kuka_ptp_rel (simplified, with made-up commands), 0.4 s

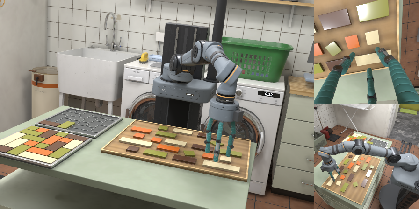R joints -24 -7 62 46 -25 87 -27, 628 328 55, -1 0 -100, -55 84 1, 71. Torso joints 703. Camera 1891 456 573, -92 -27 -27, -31 95 9

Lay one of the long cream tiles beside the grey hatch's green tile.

PTP_REL {A1 -3.20, A2 1.95, A3 5.83, A4 -11.42, A5 -3.30, A6 7.14, A7 -0.50}
